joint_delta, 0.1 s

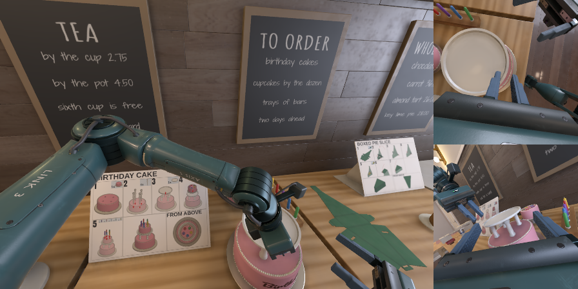R joints -14 15 25 112 -65 70 -66, 394 -243 186, 57 80 17, 82 -54 -20, 110. L joints 106 14 -101 114 -97 57 31, 371 -86 217, 21 -39 -90, -95 -30 -9, 22. Torso joints 392. Base. Camera 120 18 575, 90 17 -40, 19 -98 0

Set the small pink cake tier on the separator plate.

R502508503519500491523500 L514514516511524513491500 B500500500
